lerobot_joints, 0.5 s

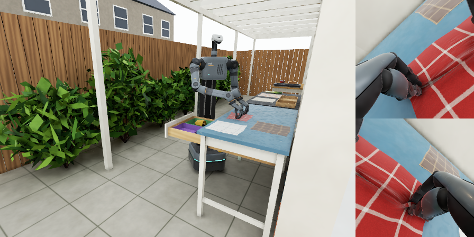R joints 37 15 -60 76 28 -47 18, 569 81 817, 0 -1 -100, 70 71 -1, 0, tips 16 38 125, 24 53 125, 6 52 126, -13 47 121. L joints -9 17 -34 107 -27 -84 81, 441 209 817, -1 0 -100, -70 -71 1, 0, tips 16 -40 125, 24 -54 126, 6 -53 125, -13 -48 121. Torso joints 741. Base. Camera 2114 -765 1297, -94 17 -29, 17 99 1
{"right_j1.pos": 36.7, "right_j2.pos": 14.6, "right_j3.pos": -59.7, "right_j4.pos": 75.9, "right_j5.pos": 28.1, "right_j6.pos": -47.4, "right_j7.pos": 18.3, "right_grip.pos": 0, "right_thumb_x.pos": 15.6, "right_thumb_y.pos": 38.2, "right_thumb_z.pos": 124.7, "right_index_x.pos": 24.0, "right_index_y.pos": 52.6, "right_index_z.pos": 125.4, "right_middle_x.pos": 5.6, "right_middle_y.pos": 52.2, "right_middle_z.pos": 125.7, "right_ring_x.pos": -12.6, "right_ring_y.pos": 47.4, "right_ring_z.pos": 120.9, "left_j1.pos": -9.3, "left_j2.pos": 16.8, "left_j3.pos": -33.8, "left_j4.pos": 107.1, "left_j5.pos": -27.1, "left_j6.pos": -83.7, "left_j7.pos": 80.8, "left_grip.pos": 0, "left_thumb_x.pos": 16.4, "left_thumb_y.pos": -39.9, "left_thumb_z.pos": 124.6, "left_index_x.pos": 24.1, "left_index_y.pos": -53.8, "left_index_z.pos": 125.8, "left_middle_x.pos": 5.6, "left_middle_y.pos": -52.7, "left_middle_z.pos": 125.3, "left_ring_x.pos": -12.6, "left_ring_y.pos": -47.7, "left_ring_z.pos": 121.2, "t1.pos": 741.1, "forward.pos": 0.0, "left.pos": 0.0, "turn_left.pos": 0.0}

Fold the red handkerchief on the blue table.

{"right_j1.pos": 36.8, "right_j2.pos": 14.8, "right_j3.pos": -59.5, "right_j4.pos": 76.3, "right_j5.pos": 28.4, "right_j6.pos": -47.8, "right_j7.pos": 18.2, "right_grip.pos": 0, "right_thumb_x.pos": 19.1, "right_thumb_y.pos": 64.2, "right_thumb_z.pos": 114.8, "right_index_x.pos": 22.9, "right_index_y.pos": 38.8, "right_index_z.pos": 120.0, "right_middle_x.pos": 5.6, "right_middle_y.pos": 43.0, "right_middle_z.pos": 121.6, "right_ring_x.pos": -13.0, "right_ring_y.pos": 47.2, "right_ring_z.pos": 120.9, "left_j1.pos": -9.4, "left_j2.pos": 16.8, "left_j3.pos": -33.7, "left_j4.pos": 107.6, "left_j5.pos": -27.0, "left_j6.pos": -84.2, "left_j7.pos": 80.4, "left_grip.pos": 0, "left_thumb_x.pos": 19.7, "left_thumb_y.pos": -65.1, "left_thumb_z.pos": 114.1, "left_index_x.pos": 23.1, "left_index_y.pos": -38.1, "left_index_z.pos": 119.6, "left_middle_x.pos": 5.6, "left_middle_y.pos": -45.4, "left_middle_z.pos": 121.6, "left_ring_x.pos": -13.1, "left_ring_y.pos": -47.5, "left_ring_z.pos": 121.2, "t1.pos": 740.9, "forward.pos": 0.0, "left.pos": 0.0, "turn_left.pos": 0.0}
